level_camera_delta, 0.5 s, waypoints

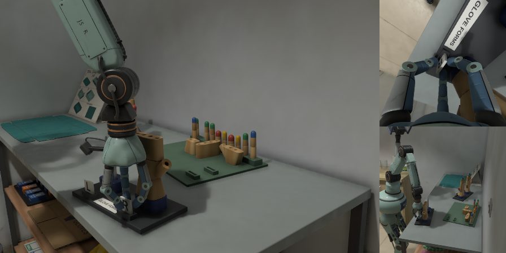R -147 320 694, 0 100 1, 70 0 71, 22, tips 0 -19 147, 16 9 147, -16 10 147. Base. Camera 372, -1 22 97, 100 3 0

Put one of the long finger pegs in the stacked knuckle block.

R500440502500500500505t500496500i504502500m496502500
